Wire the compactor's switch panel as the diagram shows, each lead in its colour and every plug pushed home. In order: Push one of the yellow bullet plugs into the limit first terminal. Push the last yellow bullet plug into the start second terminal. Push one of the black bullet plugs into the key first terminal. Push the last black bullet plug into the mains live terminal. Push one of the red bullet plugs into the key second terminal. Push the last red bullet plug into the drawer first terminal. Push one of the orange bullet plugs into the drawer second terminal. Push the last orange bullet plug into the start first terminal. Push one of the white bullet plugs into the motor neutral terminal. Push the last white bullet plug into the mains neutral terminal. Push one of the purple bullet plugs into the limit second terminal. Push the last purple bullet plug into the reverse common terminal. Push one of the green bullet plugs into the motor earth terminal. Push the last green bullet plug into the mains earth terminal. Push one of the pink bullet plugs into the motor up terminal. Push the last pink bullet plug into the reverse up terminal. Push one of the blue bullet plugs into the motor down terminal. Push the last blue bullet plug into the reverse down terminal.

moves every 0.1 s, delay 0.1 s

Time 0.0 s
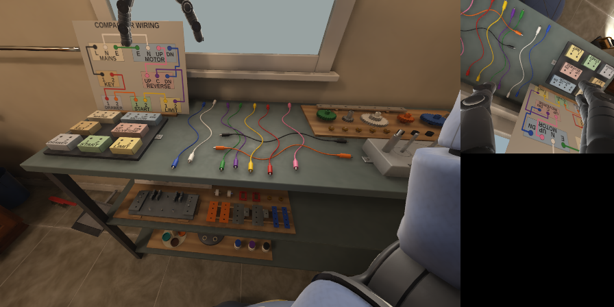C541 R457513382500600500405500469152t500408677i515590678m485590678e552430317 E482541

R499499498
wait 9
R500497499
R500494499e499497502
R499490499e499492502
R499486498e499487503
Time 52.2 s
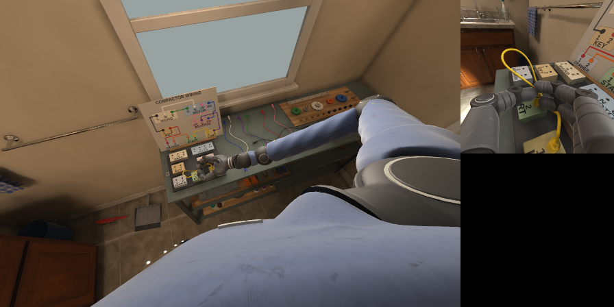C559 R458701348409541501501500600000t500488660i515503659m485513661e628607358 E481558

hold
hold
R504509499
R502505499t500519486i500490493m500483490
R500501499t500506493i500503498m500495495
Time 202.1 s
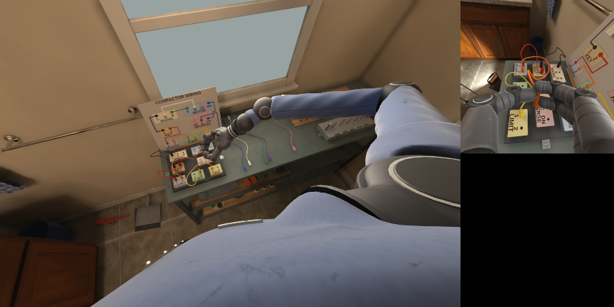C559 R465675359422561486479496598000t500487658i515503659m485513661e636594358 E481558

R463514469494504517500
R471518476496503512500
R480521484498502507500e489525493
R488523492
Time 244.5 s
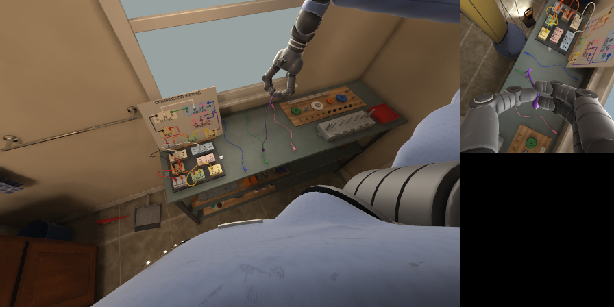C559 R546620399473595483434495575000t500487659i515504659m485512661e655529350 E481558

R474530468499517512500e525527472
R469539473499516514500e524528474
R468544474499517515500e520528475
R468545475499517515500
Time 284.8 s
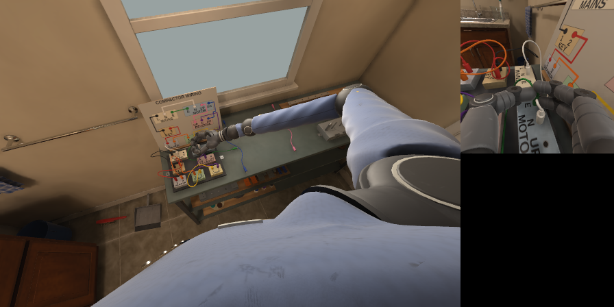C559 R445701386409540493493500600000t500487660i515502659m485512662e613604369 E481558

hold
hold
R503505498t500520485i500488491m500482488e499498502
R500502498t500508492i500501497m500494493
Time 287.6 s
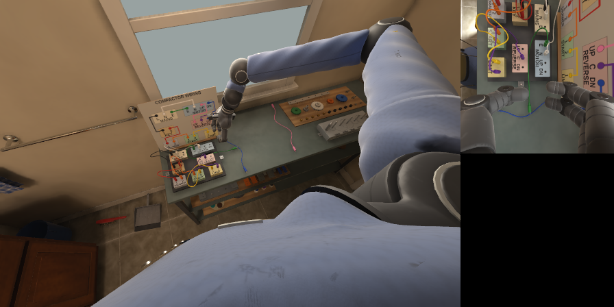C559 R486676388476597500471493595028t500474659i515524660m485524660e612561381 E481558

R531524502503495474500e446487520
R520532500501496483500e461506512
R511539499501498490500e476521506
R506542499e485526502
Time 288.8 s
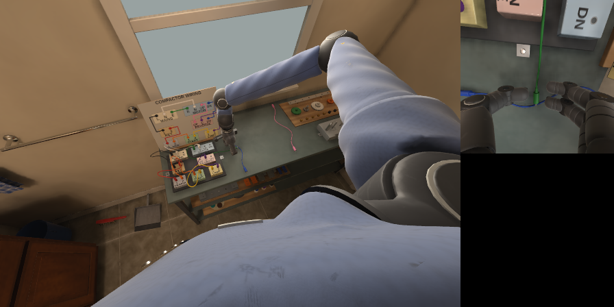C559 R500710389509600503463500593028t500474659i515524660m485524660e587572389 E481558

hold
R498504497500498500500
R497509497499496500500
R498512497
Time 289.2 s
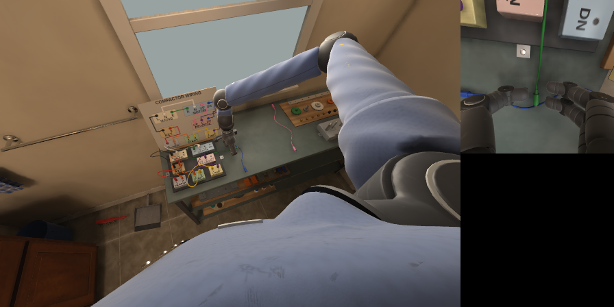C559 R500712389508600503461500592028t500474659i515524660m485524660e587572389 E481558

R500511499
R505506501
R509500503
R508498502
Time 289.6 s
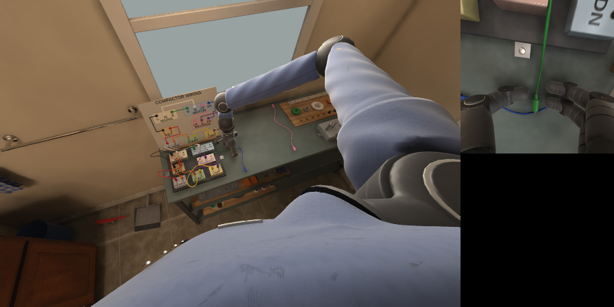C559 R501716389508600503460501591028t500474659i515524660m485524660e587575388 E481558

hold
hold
hold
hold
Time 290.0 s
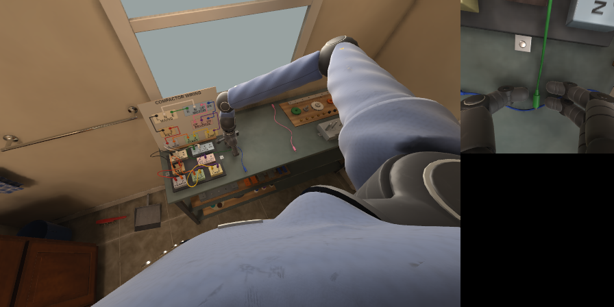C559 R502716390508600503460501591028t500474659i515524660m485524660e589575388 E481558

R499500499501500501500t500504500i500496500m500496500
R499501499t500505500i500495500m500495500
R500501498501501500500i500495500m500495500
Rt500503500i500495500m500495500
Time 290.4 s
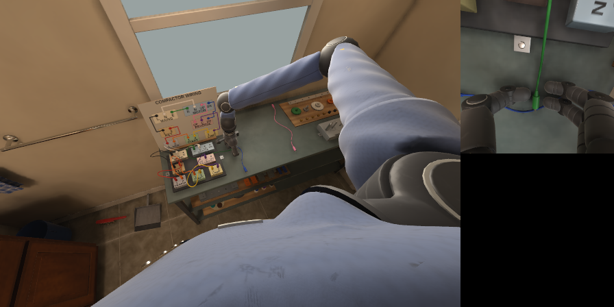C559 R502716390507600504460500592020t500478658i515520660m485521660e589576387 E481558

Rt500503500i500496500m500495500
Rt500503500i500496501m500495500
Rt500503500i500496501m500495500
Rt500504500i500496501m500495500
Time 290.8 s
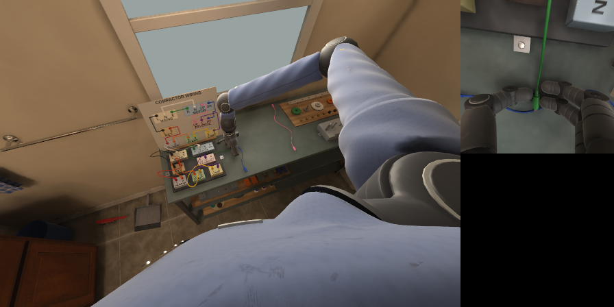C559 R502717390508600504460499592013t500481659i515516659m485516660e589576387 E481558

R500499499t500504500i500495500m500495500
Rt500504500i500495500m500495500e499497501
Rt500499499i500495500m500500499
Ri500495500
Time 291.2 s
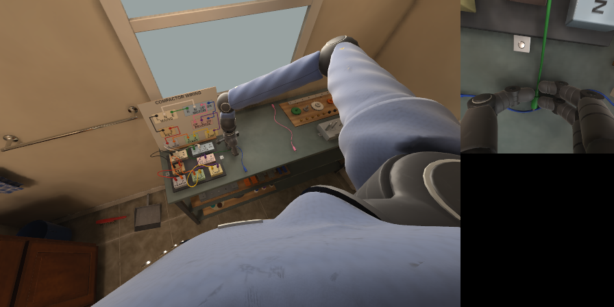C559 R502716390507600504460499592004t500484659i515510660m485511661e589575388 E481558

Rt500499499i500495500
Ri500495500
Rt500501500i500501500
Rt500504499i500499499m500497499
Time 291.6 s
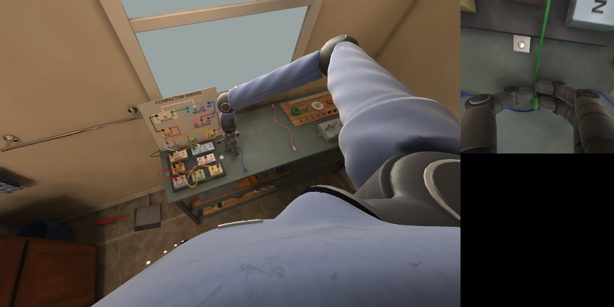C559 R502717390507600504460499592004t500483658i515505660m485512660e589575388 E481558

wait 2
Rt500504498i500498499m500497499
Rm500496499
Rt500505498i500497499
Rm500495498
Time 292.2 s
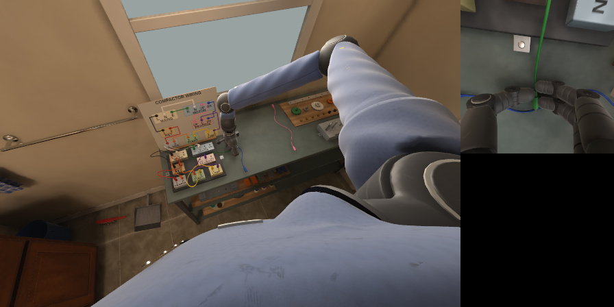C559 R502717390508600504460499592002t500484658i515506659m485512660e589575388 E481558

Rt500506497i500496498
Rm500494498
R499495499t500507497i500496498
R499491499
R499485499t500508496i500495498m500492497
R497479498500500502500
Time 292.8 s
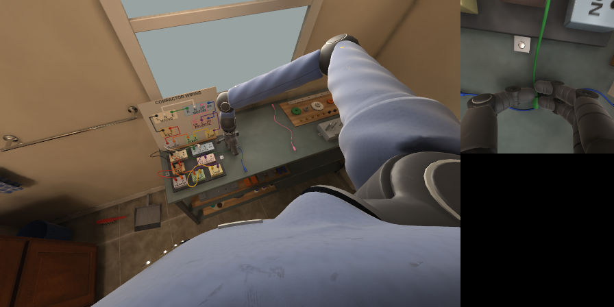C559 R502715390508600504460499592001t500485659i515504659m485512661e589574388 E481558

R491472496499501506500t500509495i500494497m500491496
R485467495499503510500t500510494i500494496
R476464493498504515500t500511494i500494496m500490495e533489491
R469462492497505520500i500493496e539492487
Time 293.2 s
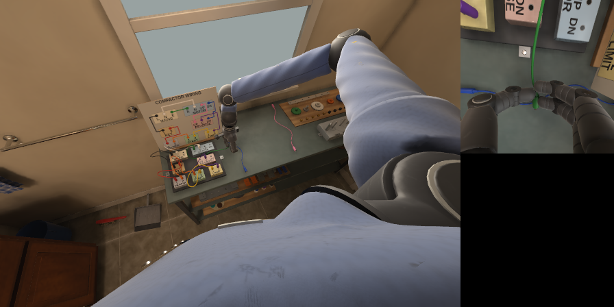C559 R500706389502600503461498592000t500485659i515503660m485512661e596570386 E481558

R465461491497505523500t500511493m500489494
R464462490496506524500t500512493i500493496
R462462490495506525500i500493495m500488494
R461464491495505526500t500513492i500492495e537511479
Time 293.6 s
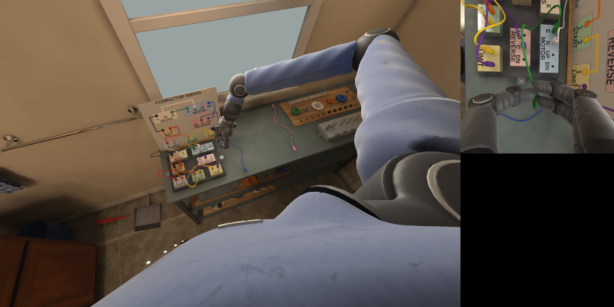C559 R484688386470595500472491595000t500486659i515503659m485512661e612568381 E481558

R459471492494505526500m500488494e530516481
R456479494494505526500t500514491i500492495m500488494e521525483
R452490495493505526500i500491495m500487494e512535485
R449499496493505526500t500515490m500487493e502543487
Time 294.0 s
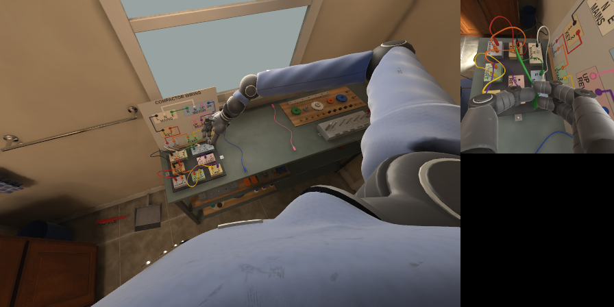C559 R465675383438579497483491598000t500486660i515502659m485511660e622574375 E481558

R447506497493504525500e492548490
R447509498494503523500t500517489i500491494m500486493e484549492
R452512498495503519500e478546494
R460514499496503514500t500518488i500490493e478539495
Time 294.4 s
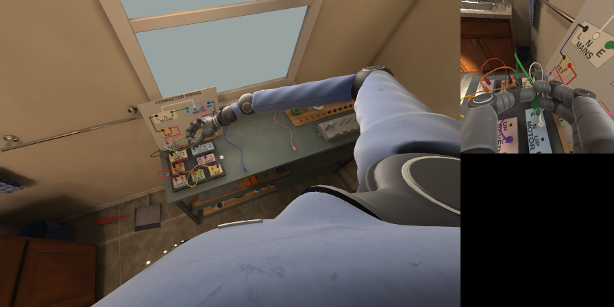C559 R443676382416553493490497599000t500486660i515501659m485510660e617592372 E481558

R471518498498502509500i500489493m500485492e480531496
R481520498
R490522498500500502500t500519487m500484492
R495523499t500519486i500488492
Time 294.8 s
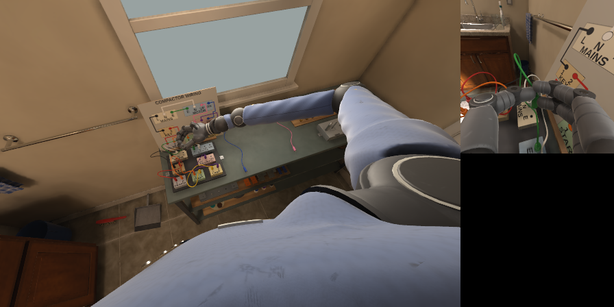C559 R430683382409541493492500600000t500486660i515501659m485510660e609605371 E481558

R496522499
R496518499t500520485i500488491m500483491
R497512499e495505500
R498507499
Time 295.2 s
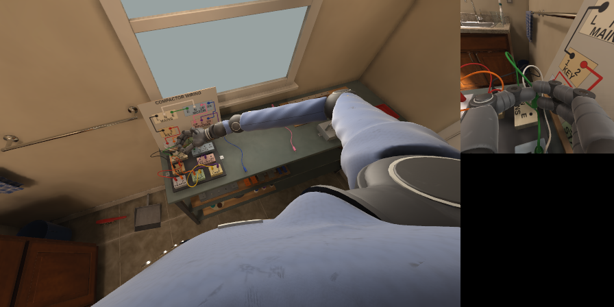C559 R428692382409540493492500600000t500486661i515501659m485510660e605611369 E481558

R499503499t500521484i500487490m500482490
hold
Rt500522484i500486490m500481490
hold
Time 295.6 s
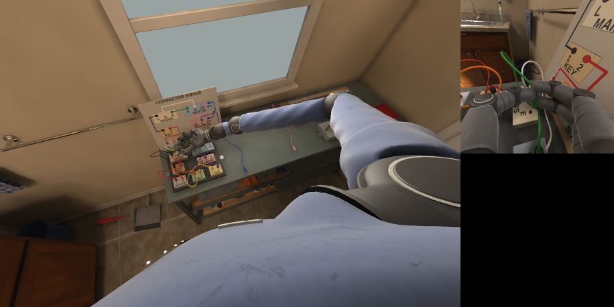C559 R428694382409540493492499600000t500486661i515501659m485510660e604611369 E481558

Rt500523483i500485489m500480489
hold
hold
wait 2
R500500498
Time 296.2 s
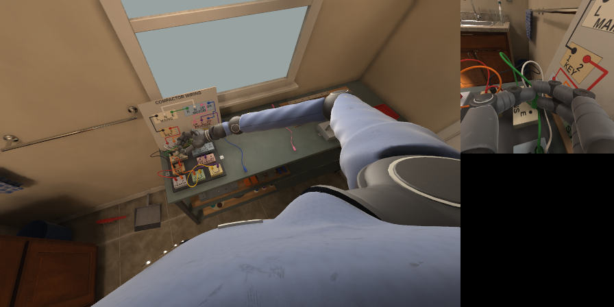C559 R428694382409540493492499600000t500486661i515501660m485510660e604611369 E481558

R499504495
R499508493
R498508494
R498505497
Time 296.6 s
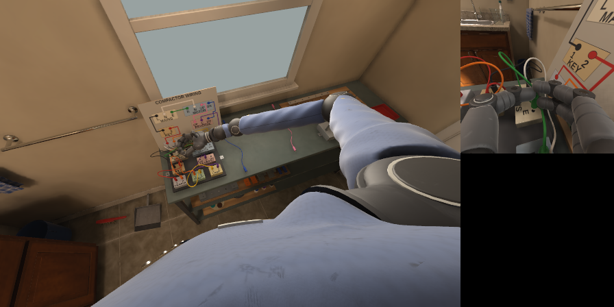C559 R428697381409540493492500600000t500486661i515501660m485510660e604612369 E481558

R497504498
R497505499
R499505499
R502506499
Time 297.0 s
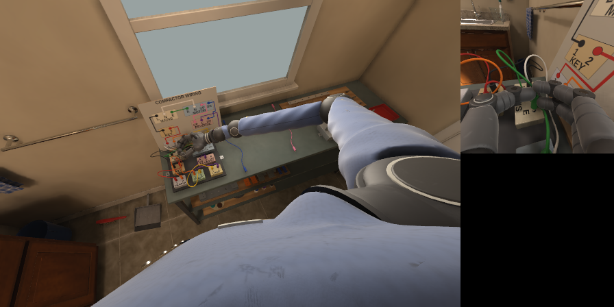C559 R427699381409540493492499600000t500486661i515501660m485510660e602614368 E481558

R506507499
R510509498
R511512498e506501497
R511514498
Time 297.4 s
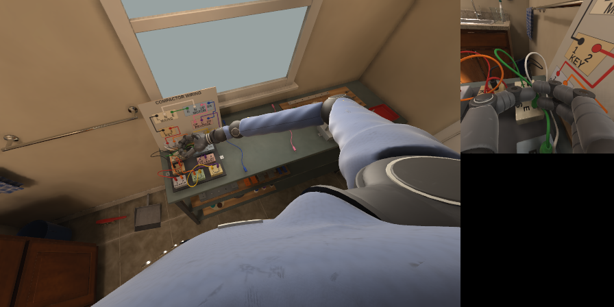C559 R429700381408540493492499600000t500486661i515501659m485510661e604614368 E481558

R509513498
hold
hold
R502505498t500520485i500489491m500482488
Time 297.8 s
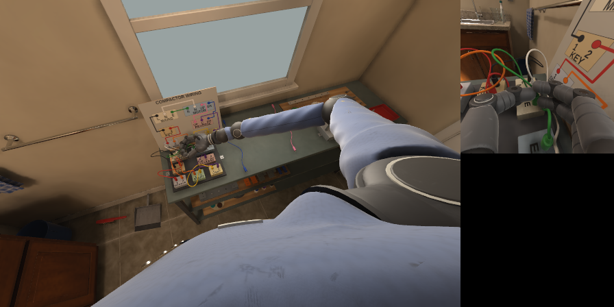C559 R430701381408539493492499600000t500486661i515501659m485511662e605614368 E481558

R500501498t500508493i500502497m500494494
Rt500494497i500518500m500508497
R501500499t500488500i500521501m500513499
Rt500486501i500523503m500514500
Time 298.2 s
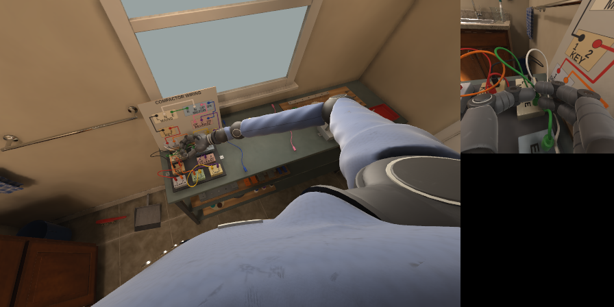C559 R430701380409540493492499600005t500484658i515509658m485514659e605614368 E481558

Rt500491500i500512501m500512500
Rt500498499i500504501m500507500
R499499498m500501500
Rm500497500
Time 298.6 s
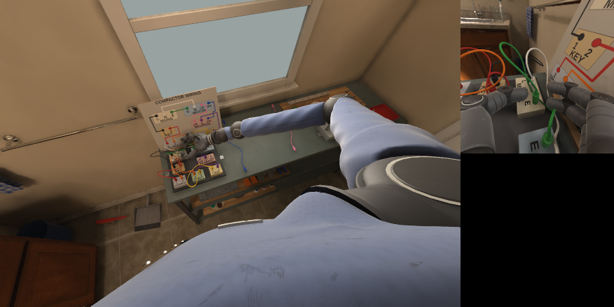C559 R430701380409540493492499600030t500473659i515525660m485527660e605614367 E481558

hold
hold
R501497499
R503493499
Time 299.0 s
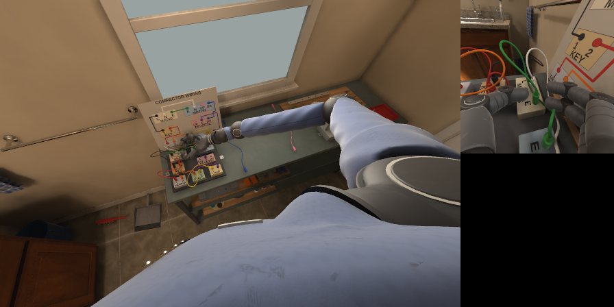C559 R430701380409540493492499600028t500474659i515525660m485524660e605614367 E481558

R508485500
R512476500m500500501e516484501
R515466501501500500500e520478502
R516459500503499499500e522473503
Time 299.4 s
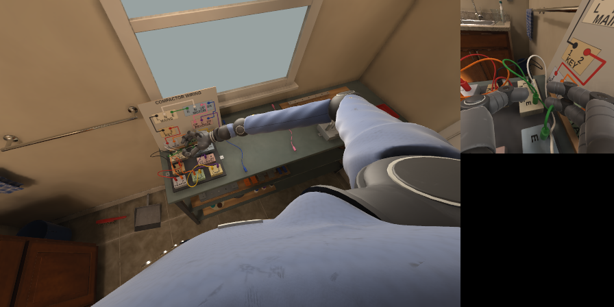C559 R434695381409540493493500600028t500474659i515524660m485525660e609610367 E481558

R520461500508496498500e523470503
R523467500515492497500
R529478502523487496500m500499499
R535488502529483494500
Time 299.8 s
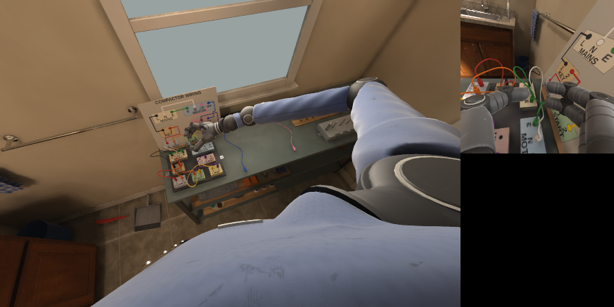C559 R444678381411544494485483597028t500474659i515524660m485525661e619598368 E481558

R538494501532481493500e521464500
R538495501533479493500e520465499
R538496502532477493500e519469497
R539496502531476493500e518469496
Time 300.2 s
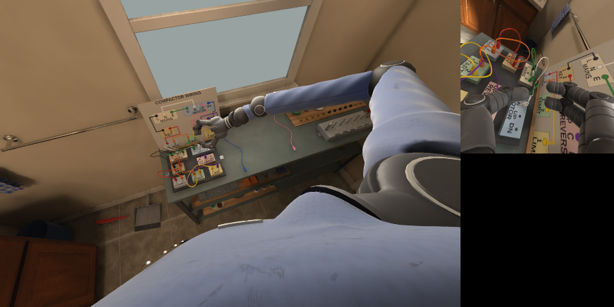C559 R460676383417556494457444571027t500474659i515524660m485524660e628583368 E481558

R539496502530476493500e518469495
R538496502529475493500e516471495
R539496502529473493500e516472494
R538496501528472493500
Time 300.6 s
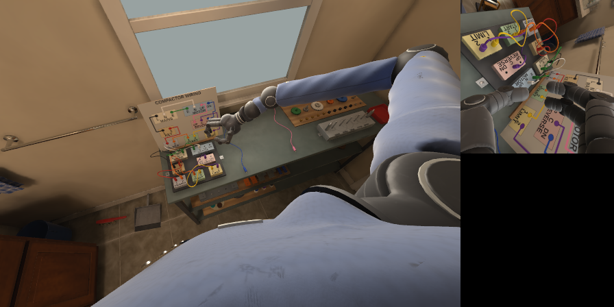C559 R477675384426566493434428521027t500474659i515524660m485524660e636571366 E481558

R538496502527472493500
R538496502525471493500
R538495502525470493500
R538496502524469493500e512478492
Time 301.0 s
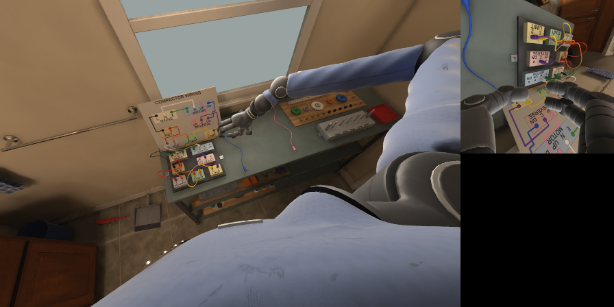C559 R492674385434575492430435470027t500474659i515524660m485524660e643561362 E481558

R539496502523468493500e511478492
R539497502521467492500e509483493
R540499501520466492500e508485493
R541502502520466493500e510487492
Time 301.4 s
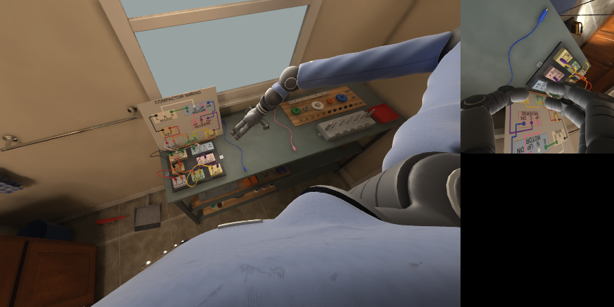C559 R512672387447584492455464418027t500474659i515524660m485524660e648551358 E481558

R543504503519466493500e510487491
R546509502517465493500e510493490
R547509502515464493500e509493491
R548511502515463493500e510496490
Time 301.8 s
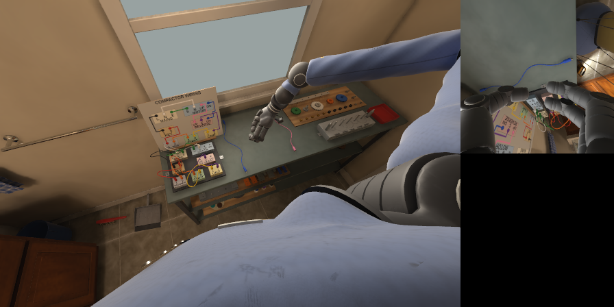C559 R532676388459591492501491400027t500474659i515524660m485524660e653548353 E481558

R548512503514463493500e511505488
R548511503512463493500
R548512502510462493500
R547511503510462493500e507504491
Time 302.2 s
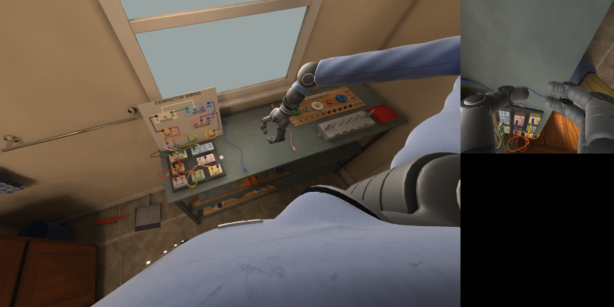C559 R553682390472596491553508416027t500474659i515524660m485524660e658548347 E481558

R547512502508462493500
R548512502507462493500
R548511503506462493500
R548512502505461493500
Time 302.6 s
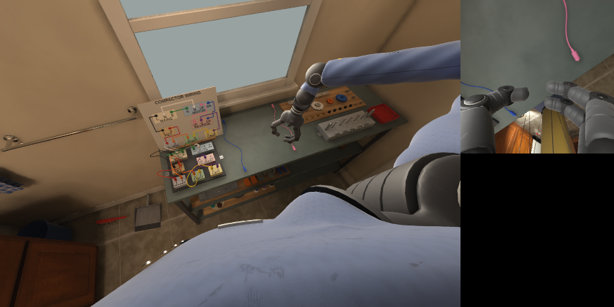C559 R574687391486599491591509459027t500474659i515524660m485524660e662548343 E481558

R544514502503463494500e503507495
R539516502502468494500e501510498
R531521501501475495500
R519526501500484497500
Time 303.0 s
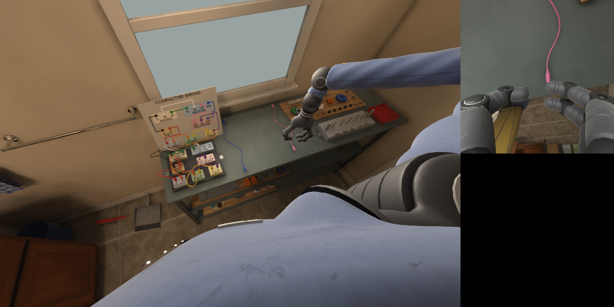C559 R590693393497600491600503505027t500474659i515524660m485524660e664550340 E481558

R510530499500492498500
R503530500501497499500
R500524499501499499500
R500515498
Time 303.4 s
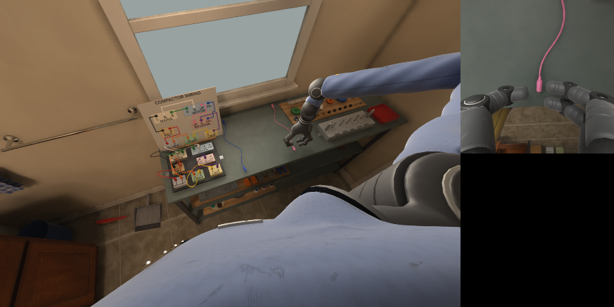C559 R596707393502600491598500521027t500474659i515524660m485524660e661555344 E481558

R499507498
hold
hold
hold
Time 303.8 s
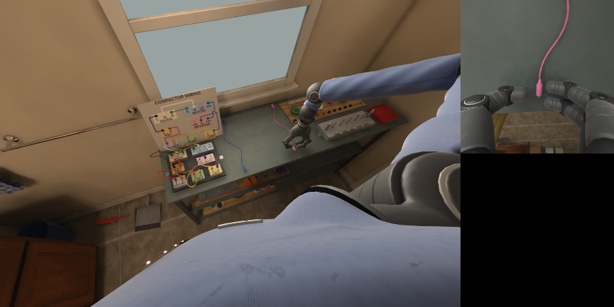C559 R596711393502600491598500521027t500474659i515524660m485524660e659556345 E481558

hold
hold
R500504505500499500500t500505500i500495500m500495500
R501508509
R501505507501499500500i500495500m500495500
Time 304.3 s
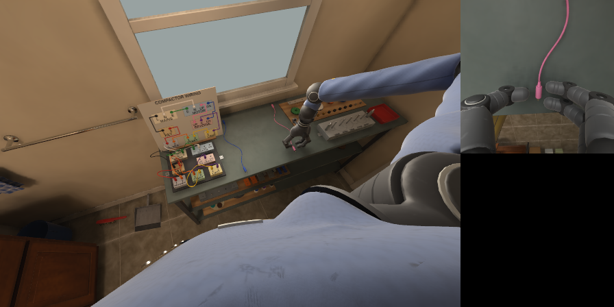C559 R596712395502600491598500521023t500477659i515522660m485522660e659557346 E481558

R500501502t500503500i500495500m500495500
R500505498t500503500i500495500m500495500
R500510498500500500500t500503500i500495500m500495500
R499508499t500504500i500495500m500495500
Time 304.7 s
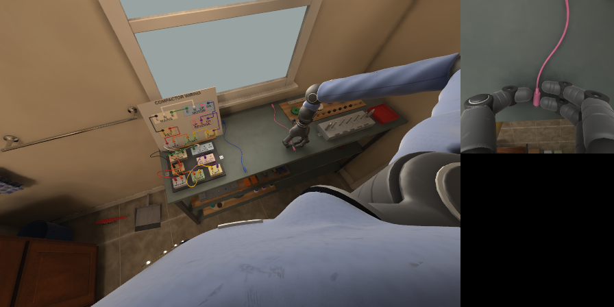C559 R597715396502600492598500522013t500481659i515516660m485516660e658558348 E481558

Rt500504500i500495500m500495500
R499499499t500504500i500495500m500495500
Rt500499499i500496500m500501500
Rt500500499i500499500m500500499
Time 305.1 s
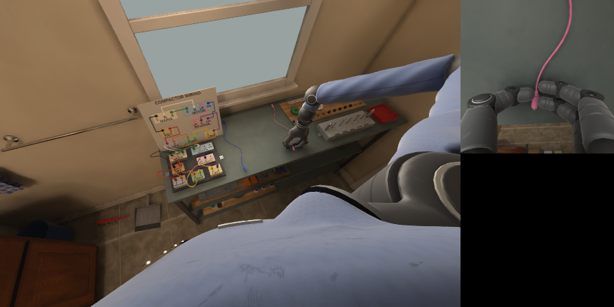C559 R597717396502600492598500522004t500484659i515510660m485512660e657559348 E481558

Rt500504498i500499499m500497498
Rm500496499
hold
hold
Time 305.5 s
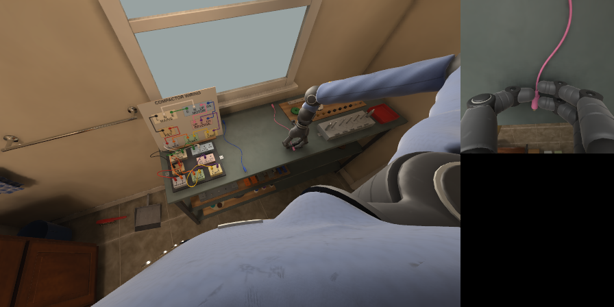C559 R597717396502600492598500522003t500485658i515509659m485512660e657559348 E481558

hold
hold
hold
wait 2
R499495499
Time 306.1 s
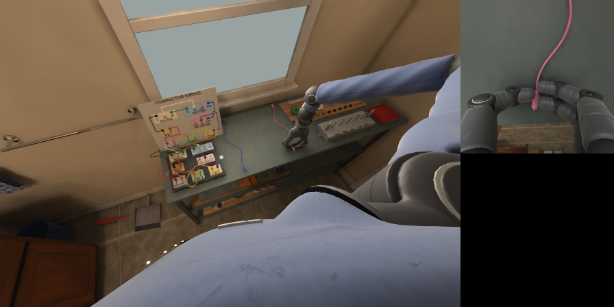C559 R597717396502600492598500522003t500485658i515509659m485512660e657559348 E481558

R499490499
R499483499500501500500
R498476501501503500500t500504498i500498499m500496498
R497471507502510499500m500495498
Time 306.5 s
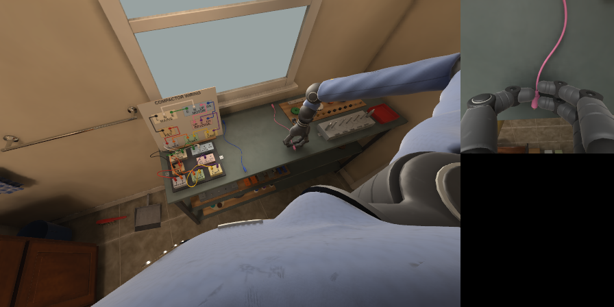C559 R597712396502600492598500521003t500485659i515509659m485512660e658558347 E481558

R495468513502518498500t500505498i500497499
R492467520503527497500t500505497m500494498
R490465526504534497500t500506497i500497499
R489465529505538497500t500507496i500497499m500493497
